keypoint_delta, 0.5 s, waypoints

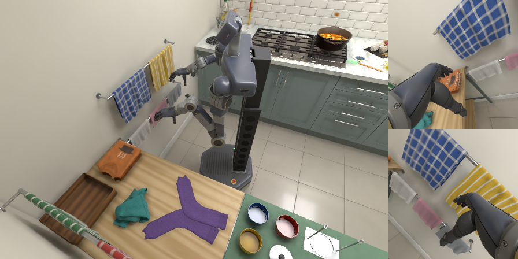R -173 876 1262, -34 94 4, -93 -34 13, 96, tips 15 -12 123, 21 106 124, 4 106 125, -13 107 122, -28 104 102. L -231 876 866, -34 94 4, 93 34 -13, 96, tips 15 12 123, 21 -106 124, 4 -106 125, -13 -107 122, -28 -104 102. Base. Camera 1899, -4 75 66, 100 6 0

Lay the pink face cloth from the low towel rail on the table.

R500500500i500500500r500500500 L501500501497501499498499499 B488511385
